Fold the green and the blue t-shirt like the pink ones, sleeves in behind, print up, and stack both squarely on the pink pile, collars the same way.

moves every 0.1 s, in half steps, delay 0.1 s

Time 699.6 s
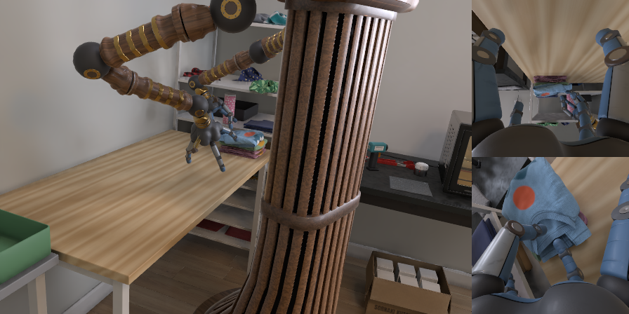C519 R498638764563574475431567527027t500477679i643500660m500523679r354500657e530535729 L484636665522577560414544476195t500610679i610500679m500390679r390500679e394542562

R500494498502500506500
R498494498502500506500t500496500m500504500
R494494498502500506500
R492494500502500506500t500497500m500503500
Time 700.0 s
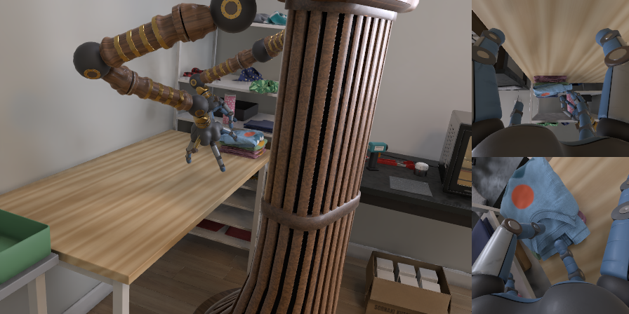C519 R497637764560576476429565528034t500473679i644500660m500526679r354500657e533533731 L484636665522577560414544476195t500610679i610500679m500390679r390500679e394542562

R490494500504500508500m500503500
R490496500504500508500t500497500m500503500
R490494500502500508500m500503500
R492494500502502508500t500497500m500503500
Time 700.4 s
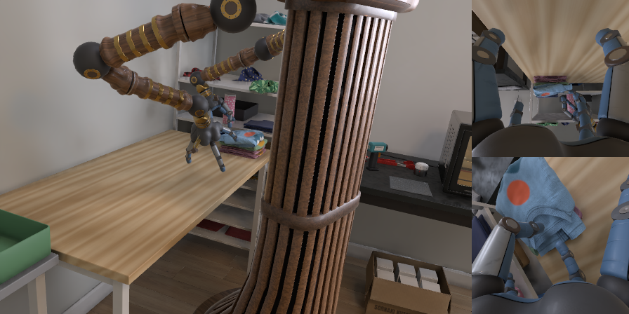C519 R495637765556580478425560529040t500470679i644500660m500530679r354500657e536532733 L484636665522577560414544476195t500610679i610500679m500390679r390500679e394542562

R492494500504502508500t500497500m500503500
R492494500504500510500t500497500m500503500
R494490500504500510500t500497500m500503500
R494490498504500510500t500497500m500503500
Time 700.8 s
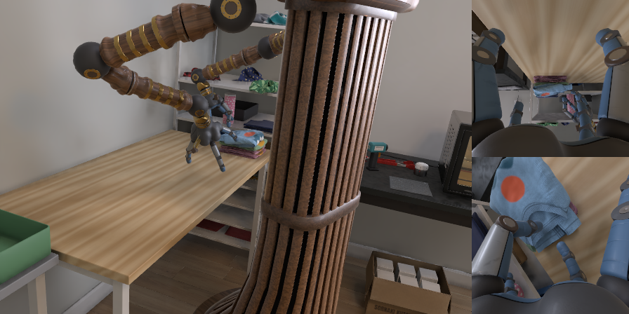C519 R492636766550584480422554531047t500467679i644500660m500533679r354500657e539530735 L484636665522577560414544476195t500610679i610500679m500390679r390500679e394542562

R492490496504500510500t500497500m500503500
R494488496504500510500t500497500m500503500e516486508
R494486496504500512500t500497500m500503500e520484510
R494486496504500512500t500497500m500504500e520486510
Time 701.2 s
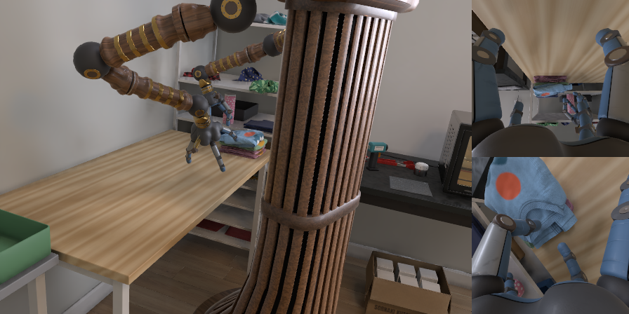C519 R490634765544588483418547532054t500463679i644500660m500536679r354500657e545526738 L484636665522577560414544476195t500610679i610500679m500390679r390500679e394542562

R494486496504500510500e520490506
R496486496504506508500t500493500m500508500
R498486496504512504500t500488500m500512500
R498488494504514502500t500483500m500516500
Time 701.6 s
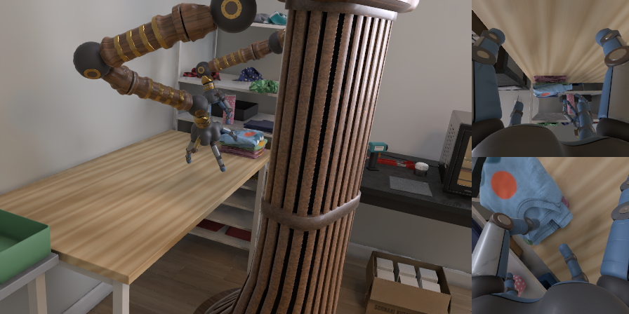C519 R489632765537592484416540536065t500458679i644500660m500542679r354500657e551523740 L484636665522577560414544476195t500610679i610500679m500390679r390500679e394542562

R498486494504514502500t500482500m500518500
R498486494504514502500t500482500m500519500
R498486496504514502500t500482500m500519500
R498484496504516502500t500482500m500519500
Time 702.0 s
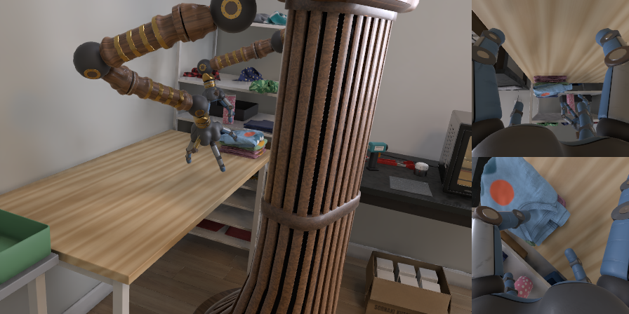C519 R488629765534593484420538547107t500436679i644500660m500563679r354500657e554522741 L484636665522577560414544476195t500610679i610500679m500390679r390500679e394542562

R498484494504518502500t500482500m500519500
R498484494504518502500t500482500m500519500
R498482494506518502500t500485500m500519500e506492502
R498482494506518502500t500485500m500517500e508488502
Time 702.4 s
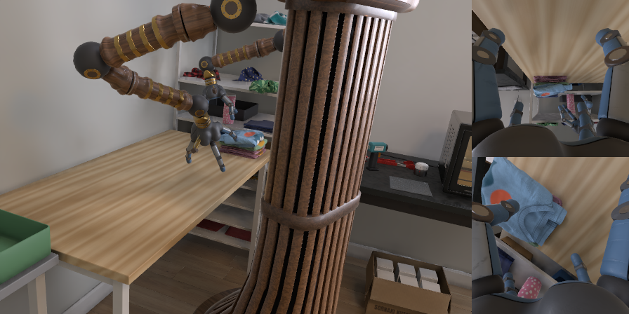C519 R488626764530594482427535558153t500413679i644500660m500585679r354500657e557521742 L484636665522577560414544476195t500610679i610500679m500390679r390500679e394542562

R500482494504518502500t500489500e510490502
R500482494504520504500t500492500
R498482494506520504500
R500482494506520502500t500499500
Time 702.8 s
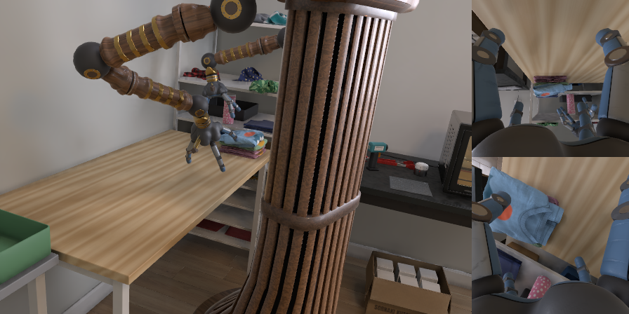C519 R487623763525595482436530570180t500400679i644500660m500599679r354500657e561518743 L484636665522577560414544476195t500610679i610500679m500390679r390500679e394542562

R502482494506520502500t500501500
R502484494506520502500
R504484494506522504500
R504482492506522504500e514490504
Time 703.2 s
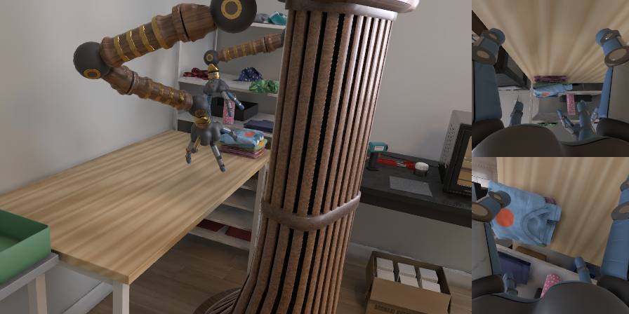C519 R487619762521596483447526581180t500400679i644500660m500599679r354500657e566516744 L484636665522577560414544476195t500610679i610500679m500390679r390500679e394542562

R506482494506522502500
R506484494506522502500
R508486492506520504500
R510484494506520504500
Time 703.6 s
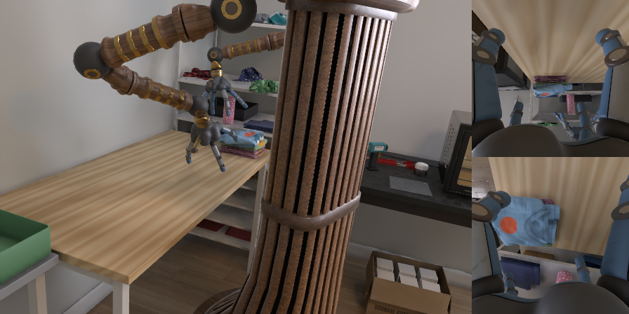C519 R488617762517597485460521589180t500400679i644500660m500599679r354500657e571514745 L485636665522577560414544476195t500610679i610500679m500390679r390500679e394542562

R510484494504522504500
R512486492504522502500
R512486492506522502500e520492500
R512486494506522502500e520488500
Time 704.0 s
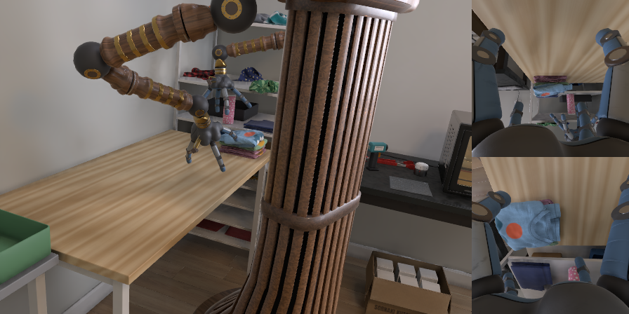C519 R490614761511598487477516596180t500400679i644500660m500599679r354500657e578512745 L485636665522577560414544476195t500610679i610500679m500390679r390500679e394542562

R514488492506520504500e522492500
R514488492506520504500
R514488492506520502500
R514488492506518502500
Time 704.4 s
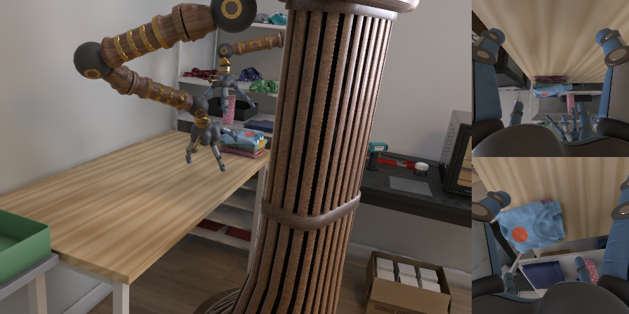C519 R493611760507599490493510599180t500400679i644500660m500599679r354500657e585510745 L485636665522577560414544476195t500610679i610500679m500390679r390500679e394542562

R514488494504518502500
R514488494504520502500
R516490494506518502500
R514490492506516502500
